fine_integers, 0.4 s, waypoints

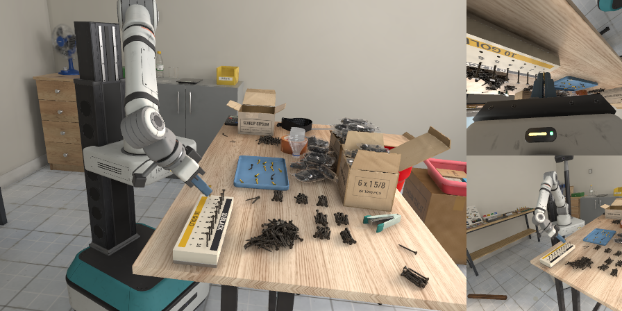R 528 -260 59, 28 59 -76, -90 43 1, 2. Base. Camera 969 -876 412, -48 81 -33, 85 52 4
52844,-25965,5938,-13298,21164,5028,240,0,0,0

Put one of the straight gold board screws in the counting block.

52875,-25975,4739,-13304,21167,5035,32,-18,1,0
